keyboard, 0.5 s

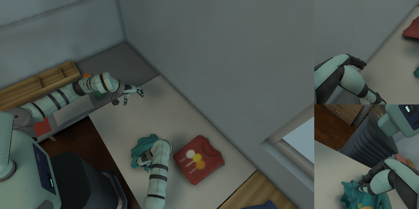R -93 896 225, 0 100 0, -99 0 -16, 0, tips 11 30 105, 18 38 104, 3 42 106. L -139 681 494, 0 100 0, -84 0 -54, 81, tips 13 10 103, 18 -89 104, 3 -90 105. Base. Camera 980, -2 83 56, 100 3 0

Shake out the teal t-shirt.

R> a1 r60 w16 e16
